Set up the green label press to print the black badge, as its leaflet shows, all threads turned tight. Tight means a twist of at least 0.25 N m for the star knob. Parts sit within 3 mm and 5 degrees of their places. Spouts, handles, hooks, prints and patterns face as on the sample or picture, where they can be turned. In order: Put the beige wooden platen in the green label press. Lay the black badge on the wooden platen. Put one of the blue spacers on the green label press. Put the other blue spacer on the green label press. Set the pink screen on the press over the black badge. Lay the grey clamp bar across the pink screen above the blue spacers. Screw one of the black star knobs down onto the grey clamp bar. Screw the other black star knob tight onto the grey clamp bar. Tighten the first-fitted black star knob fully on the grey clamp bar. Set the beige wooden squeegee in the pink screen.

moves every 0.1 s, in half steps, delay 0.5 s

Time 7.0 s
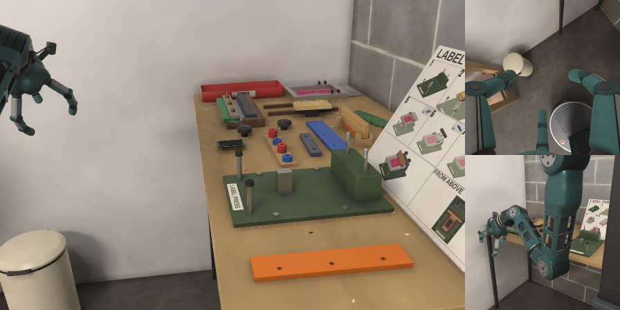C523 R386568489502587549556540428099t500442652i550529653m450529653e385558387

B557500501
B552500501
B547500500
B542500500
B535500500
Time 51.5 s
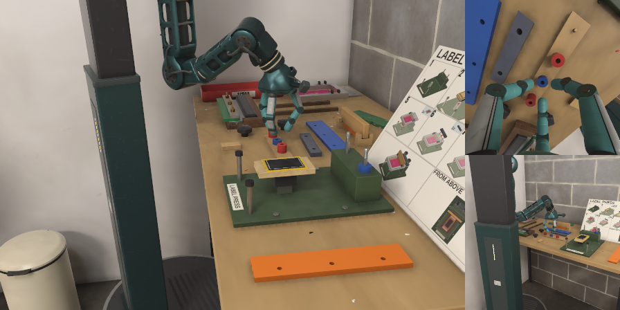C523 R524588503500600500401499489034t500474652i522513652m478513652e461558541

R500510500
hold
hold
hold
Rt500504500i497498500m504498500
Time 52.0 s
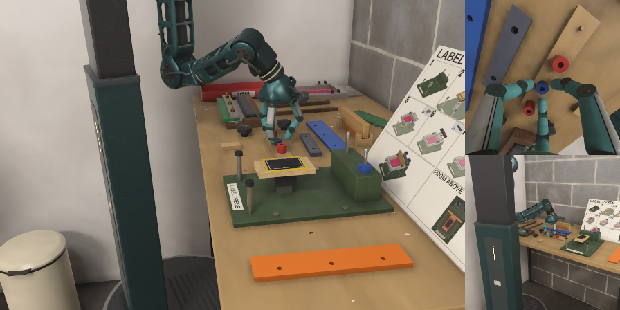C523 R524595503500600500401500489034t500474652i522513652m478513652e459558542

hold
Rt500504500i496498500m504497500
Rt500504500i496498500m505497500
Rt500504500i496498500
Rt500504500i496498500m505497500
Rt500505500i496498500m505497500
Rt500504498i495497497m506496497
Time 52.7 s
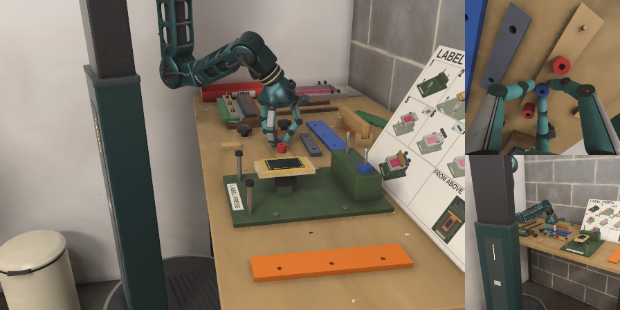C523 R524596503500600500401500489029t500477652i520512652m480511653e459558542

Rt500512494i485491491m516491490
Rt500519489i476486483m525486482
Rt500520489i475486483m526485482
hold
hold
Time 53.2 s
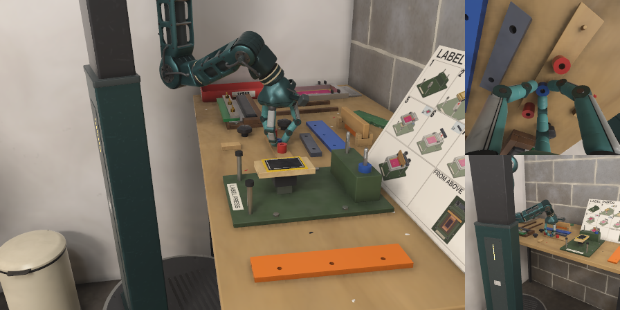C523 R524596503500600500401500489020t500482653i516509653m484509653e459558542

R500488500t500518490
R500474500499500499500
R501452496494500492500
R504434490490500484500
R514428472484500476500
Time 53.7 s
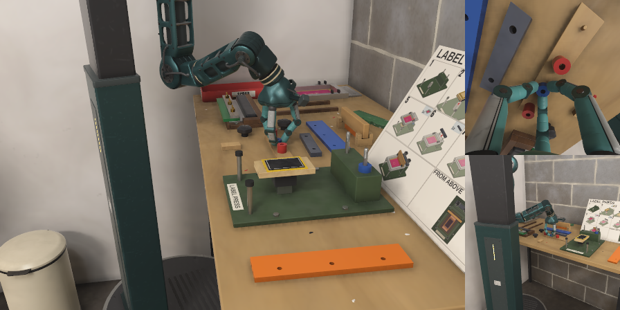C523 R524596503500600500401500489017t500483651i515509651m486508652e459558542

R525430452480500472500
R540438432476500470500
R548446418476500473500
R551458409479500479500
R554464407483502486500
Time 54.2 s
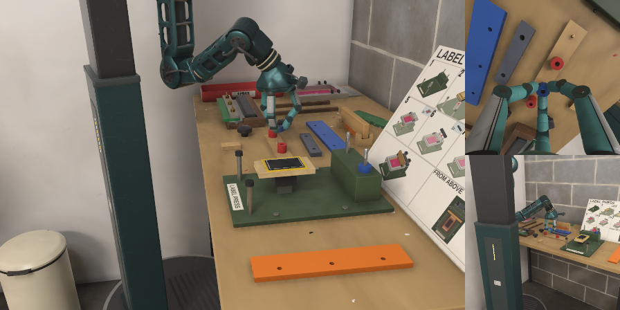C523 R525585501508600495401507489017t500483651i515509651m486508652e459558542

R557468404493502499500
R558472402504502513500
R558478402516500524500
R557484407523500528500
R548496421525500528500
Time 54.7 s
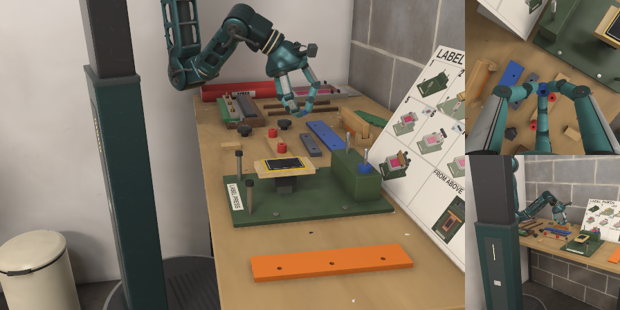C523 R539570479531592476405528485017t500483651i515509651m486508652e468558533

R537508441524500527500
R520514466520500523500
R507516487514500517500
R501512499508500508500
hold
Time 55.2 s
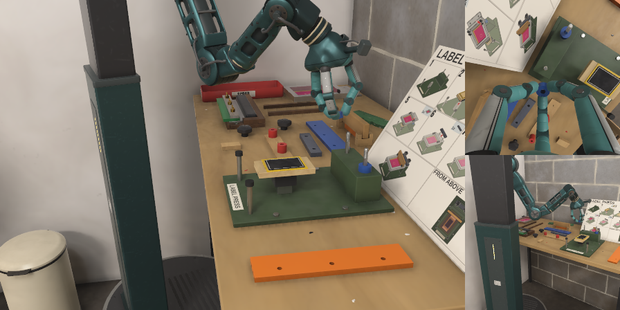C523 R552565457515598486402513488017t500483651i515509651m486508652e488549509

R500500500
hold
R500502500
R500506500
R500510500
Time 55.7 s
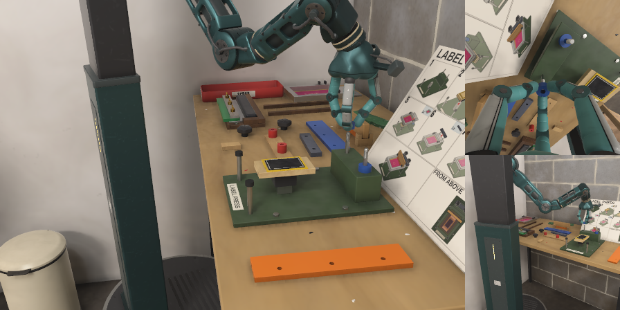C523 R555569451499600500401499489017t500483651i515509651m486508652e499537496

R500512500m525487482
R500512500m525487482
R500510500m525487482
R500510500m525487483
R500512500m525487483
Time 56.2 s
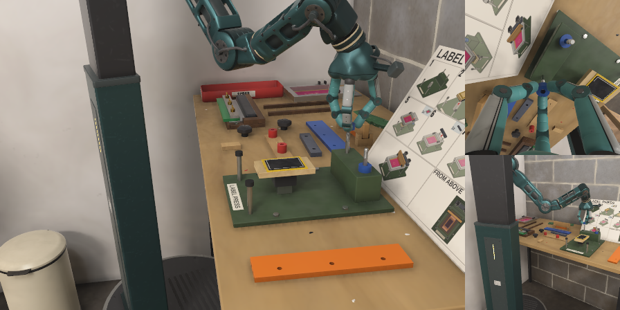C523 R555569451500600500401500489017t500483651i515509651m486508652e499537496

R500512500m525487483
R500512500m525487483
R500510500m525487483
R500510500m525487483
R500510500m525487483
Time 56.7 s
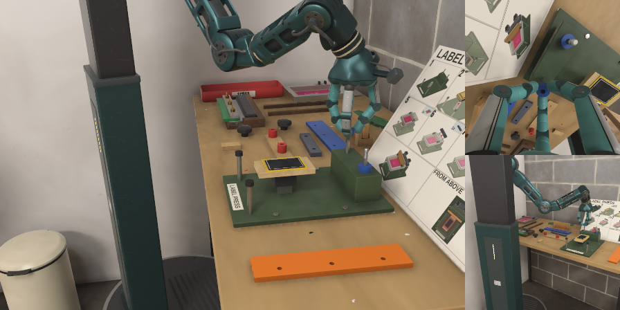C523 R555572451500600500401500489016t500483651i515509651m486508652e499538496

R500512500m525487483
R500510500m525487483
R500512500m525487483
R500516500m525487483
R501514499m525487483
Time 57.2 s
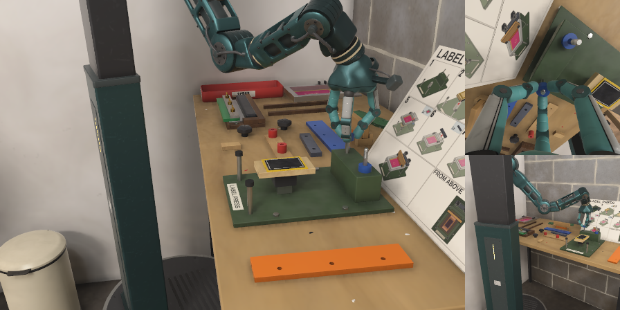C523 R555575451500600500401500489016t500483651i515509651m486508652e498539497

R501510499m525488483
R500510500m525487483
R500510500m526487483
R500512500m525488483
R501512499m525488483
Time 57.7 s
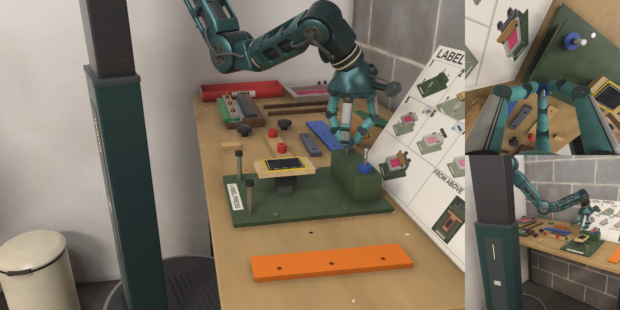C523 R555579451499600500401500489016t500484651i515509651m486508652e498539498

R500512500m526488483
R500510500m526488483
Rm526488483
Rm526488483
Rm526488483
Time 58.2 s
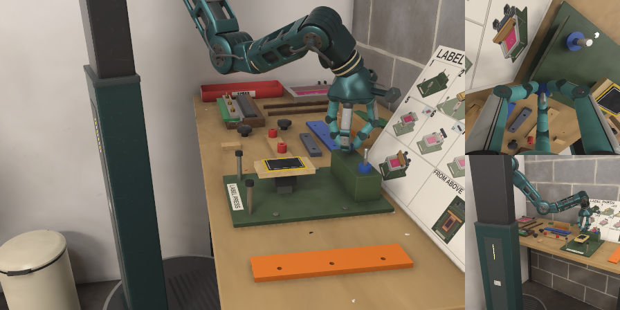C523 R555581451500600500401500489016t500484651i515509651m486508652e497540498

Rm526488483
Rt500515492i479489487m521490487
Rt500506497i492495496m509496496
Rt500499500i501500500m499500500
R500500500t500499500
R500498500t500499500i501501500m499501500
R500492500t500498500i501501500m499501500
R500480500t500495500i504502500m495503500
R500458500t500488500i510506500m489506500
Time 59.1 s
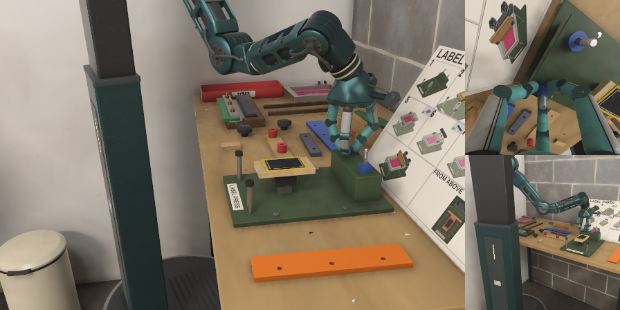C523 R555582451500600500401500489017t500483651i515509652m486508652e497540498

R499438501499500499500t500484500i514508500m485508500
R500432511493494493500t500482500i516509500m484509500
R501438524486488486500t500482500i516509500m484509500
R503452551482484482500t500482500i516509500m484509500
R501464578479482479500t500482500i517510500m483510500
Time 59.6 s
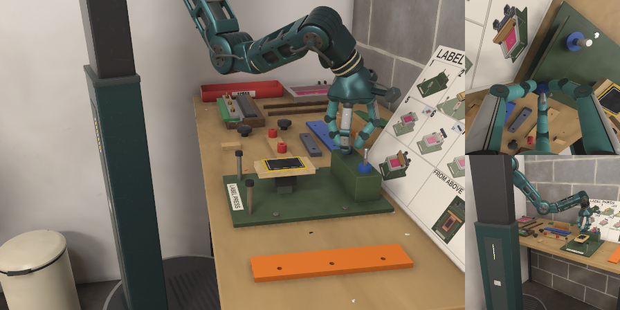C523 R555578451500600500401500489031t500476652i521512652m480512652e498539498

R503478599479480476500t500482500i517510500m483510500
R506488607482480476500t500482500i516510500m483510500
R507498612484480476500t500485501i516509500m484509500
R507504612487480476500t500483500i516509500m484509500
R506508610492480477500t500487501i513507500m487507500
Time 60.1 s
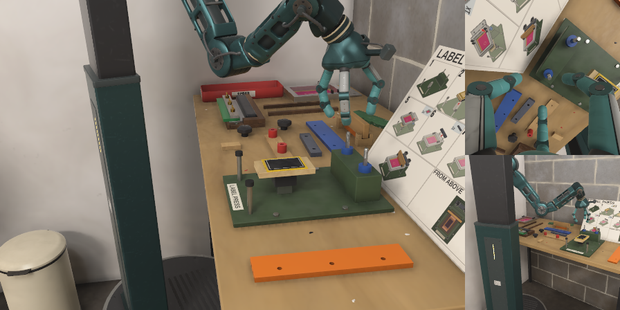C523 R556565458511599490402509480081t500450652i542524652m458524652e496542501

R507508609496480482500t500492500
R507508609499480487500t500496500
R507508609503480492500
R507510609507478496500
R510510609507478499500
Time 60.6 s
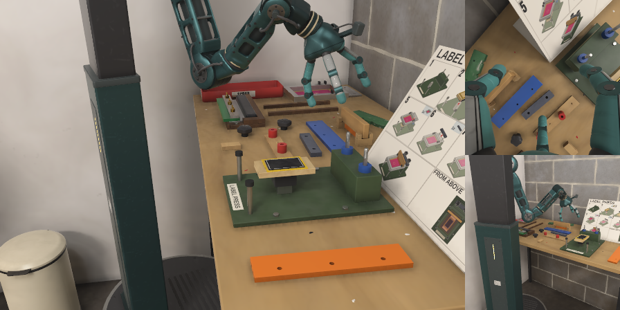C523 R557562486535591479412525461141t500422653i568539653m432539653e483554522

R510510609506478500500
R508508607508480500500
R508508607508480500500
R508508607507478499500
R507510609507478499500
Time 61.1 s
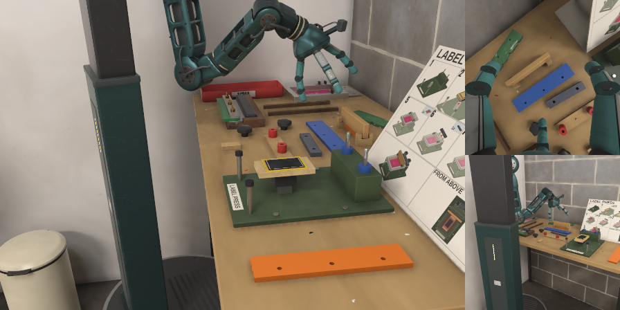C523 R559565514546588488423533446148t500415653i573542653m427542653e471558535

R507510609507478499500
R510508609508480500500
R510508609508478500500
R510508609507478501500
R510508609506480503500
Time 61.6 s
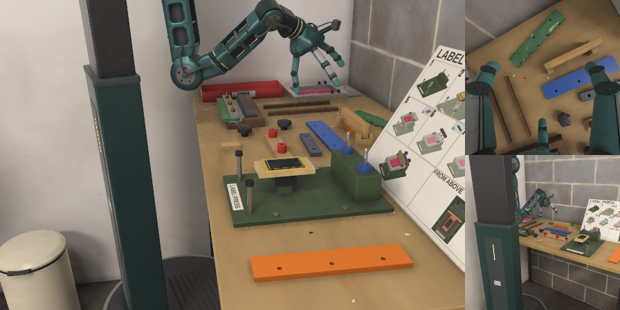C523 R561567546547588502435537433148t500415653i573542653m427542653e467558538

R510508609501480507500
R510508609500480511500
R511508610496480518500
R511510610493480524500
R511514610490480527500
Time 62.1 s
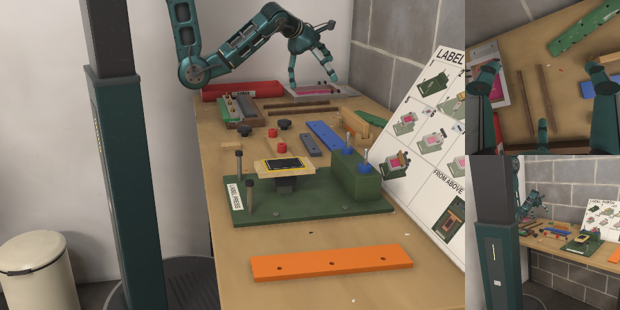C523 R563569572545588515447540425148t500415653i573542653m427542653e470558540

R511520607486480528500
R511528602483480528500
R510534595483480528500
R508542574483480528500
R506546548483480525500
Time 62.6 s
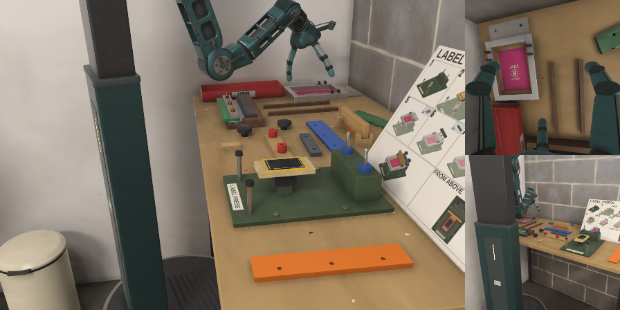C523 R564572601528594517456529415148t500415653i573542653m427542653e485555549

R503540523486486520500
R501528507492490514500
R500514500
hold
hold
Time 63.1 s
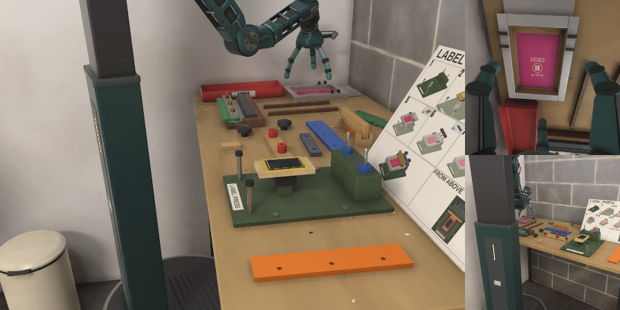C523 R565581624501600504467504406148t500415653i573542653m427542653e505542567

hold
hold
Rt500497498i503502498m497502498
Rt500489493i510506494m490506494
Rt500481488i517510489m483510489
